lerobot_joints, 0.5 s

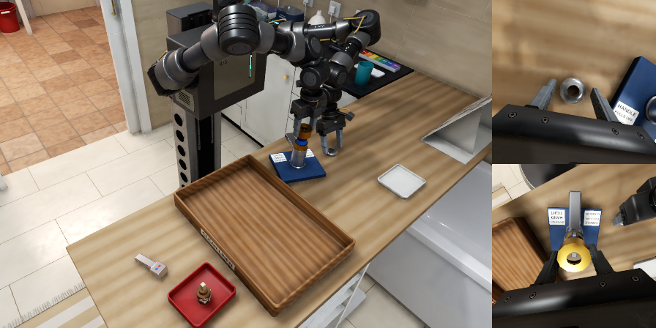R joints 132 -3 -118 97 -55 38 -155, 475 0 1023, -1 0 -100, 24 97 0, 55. L joints 112 25 -121 124 -59 -18 -7, 511 170 877, 38 -8 -92, -19 -98 0, 66. Torso joints 653. Base. Camera 999 -842 1728, -51 54 -67, 70 71 5
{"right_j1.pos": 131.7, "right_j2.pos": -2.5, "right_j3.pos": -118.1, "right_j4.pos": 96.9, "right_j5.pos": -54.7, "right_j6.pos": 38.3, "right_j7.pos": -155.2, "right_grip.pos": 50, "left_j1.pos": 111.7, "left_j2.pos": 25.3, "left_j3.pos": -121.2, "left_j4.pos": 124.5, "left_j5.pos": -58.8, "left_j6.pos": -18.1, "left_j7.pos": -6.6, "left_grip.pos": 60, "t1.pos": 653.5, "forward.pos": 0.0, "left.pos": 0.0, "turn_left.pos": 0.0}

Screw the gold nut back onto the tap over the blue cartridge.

{"right_j1.pos": 128.8, "right_j2.pos": -3.0, "right_j3.pos": -118.8, "right_j4.pos": 98.3, "right_j5.pos": -53.8, "right_j6.pos": 34.0, "right_j7.pos": -153.8, "right_grip.pos": 41, "left_j1.pos": 110.5, "left_j2.pos": 25.1, "left_j3.pos": -121.5, "left_j4.pos": 124.0, "left_j5.pos": -58.7, "left_j6.pos": -19.2, "left_j7.pos": -6.9, "left_grip.pos": 36, "t1.pos": 653.5, "forward.pos": 0.1, "left.pos": 0.0, "turn_left.pos": 0.0}
